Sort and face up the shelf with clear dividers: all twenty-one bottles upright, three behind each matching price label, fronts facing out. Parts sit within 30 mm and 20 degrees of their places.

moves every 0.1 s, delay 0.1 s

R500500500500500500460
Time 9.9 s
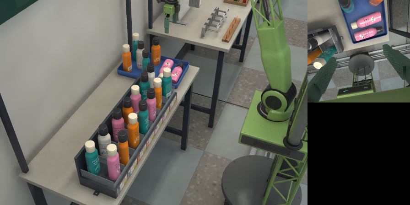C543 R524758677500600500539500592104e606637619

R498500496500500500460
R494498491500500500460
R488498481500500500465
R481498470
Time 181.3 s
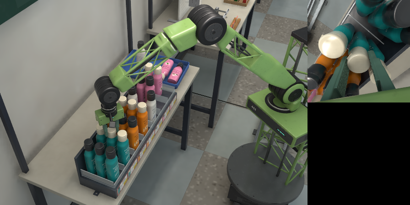C543 R456796512500600499412500452040e553682552

hold
R500498501
hold
hold
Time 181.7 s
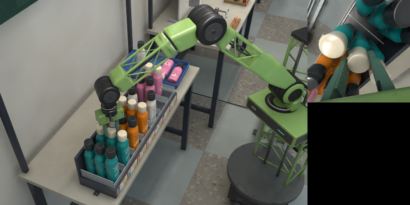C543 R456796513500600499412500452040e553682552

hold
R500500500500500500518
hold
hold
hold
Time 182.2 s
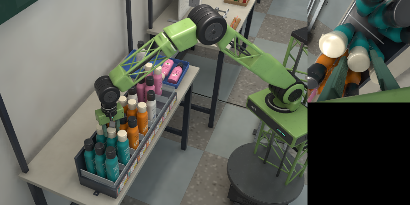C543 R456796513500600499412499452058e553682552

hold
hold
hold
hold
R500501500
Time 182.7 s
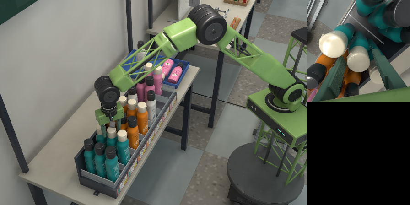C543 R456796513500600499412499452058e553682552

hold
hold
hold
R500493500
R500484501
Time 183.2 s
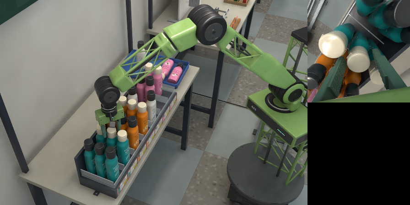C543 R456796513500600499412499452058e553682552

R501472505
R502467511500501500500
R504473524500502500500
R506486538500502500500
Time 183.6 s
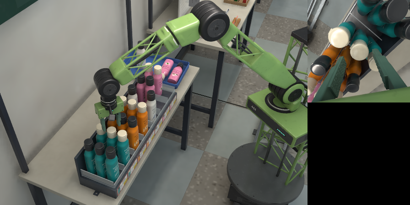C543 R457786515500600499412499452058e556678554

R507495549500503500500
R509498552
R508500547500502500500
R507501539
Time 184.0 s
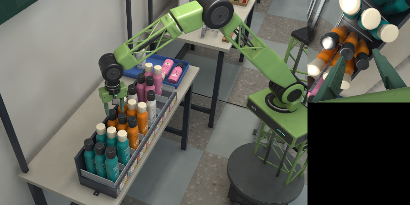C543 R460782534499600499411499455058e560670565

R504500526
R502499516
R502500507
hold
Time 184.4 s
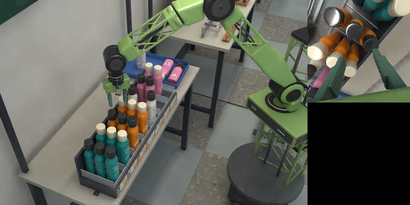C543 R461782546499600499410499456058e562667572

hold
hold
B498498496
B492494486
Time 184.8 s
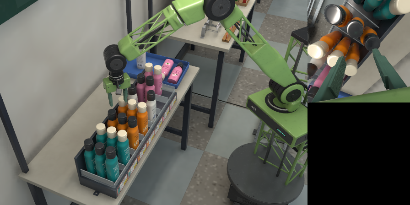C543 R462782548499600499410499457058e562667573

B484489471
B477482457
B471476445
B466471435
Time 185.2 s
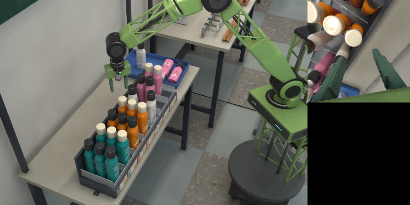C543 R460782578499600500406499465058e563667589

B465466429
B466463427
R499501500 B468463429
B472464433
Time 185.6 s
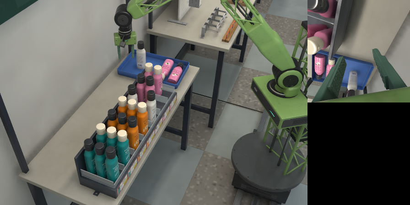C543 R468782655499600499401499489058e571667645

B477467441
B483472451
B489479464
B494488479
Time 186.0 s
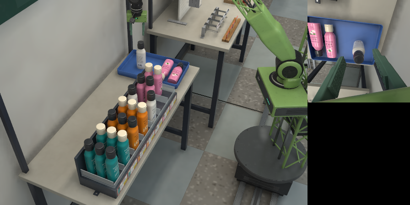C543 R478782700499600499400499503058e578667673

hold
hold
hold
hold
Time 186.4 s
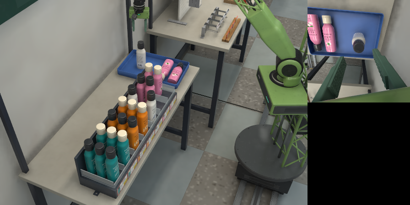C543 R480782706499600500400499505058e580667680

hold
hold
R501505503
R502511506
R503517509500501500500
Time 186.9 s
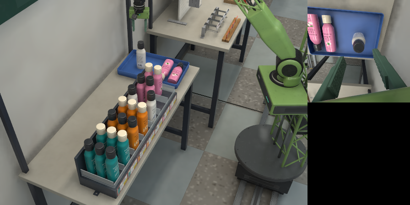C543 R480783707499600500400499505058e580667681

R503520509
R502523506
R500525502
R500520500
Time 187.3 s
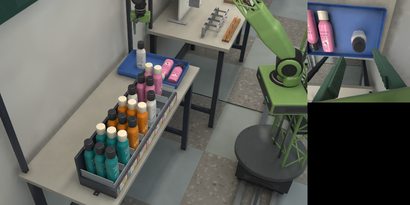C543 R481791710499600500400499506058e578670683

R500513499
R500506499
hold
hold
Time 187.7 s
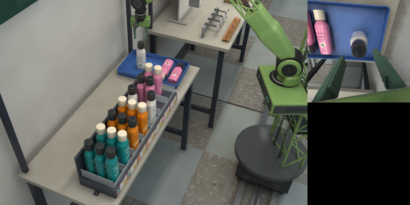C543 R481798710499600500400499506058e575672684

hold
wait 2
R500499499
hold
hold
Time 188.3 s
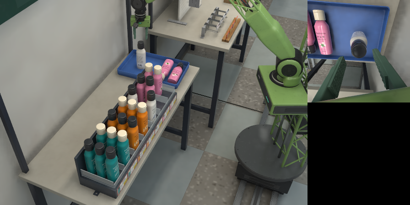C543 R481798710499600500400499506058e575672684

hold
R499507500
R499515500
R499524500
R500527500500501500500
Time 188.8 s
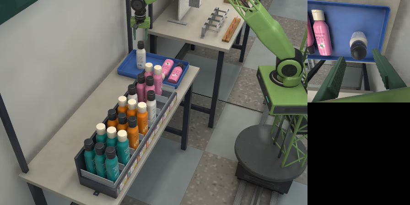C543 R481801710499600500400499506058e574673684

R500523500
R500515500
R501505500
R500502500
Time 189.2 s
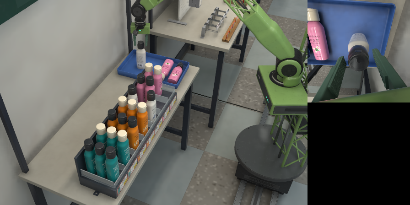C543 R481810710499600500400499507058e570677685

hold
R500500500500500500472
hold
hold
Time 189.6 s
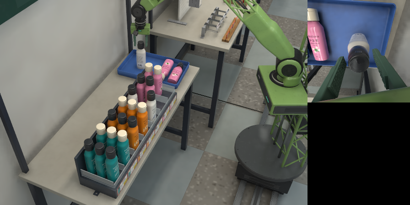C543 R481810710499600500400499507056e570677685

hold
hold
hold
hold
hold
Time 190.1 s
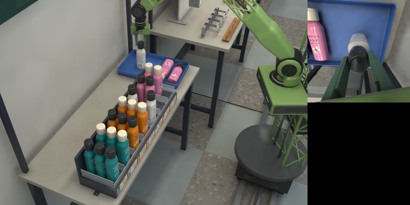C543 R481810710499600500400499507039e570677685

R500493500
R500483500
R500467499
R500455498500502500500
R500447495500505500500
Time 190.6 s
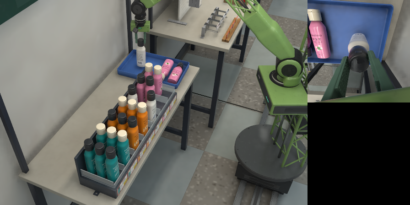C543 R481801710500600500400500507039e575673684

R500445493500509500500
R500445489500513500500
R500447486500516501500
R500449482500518501500
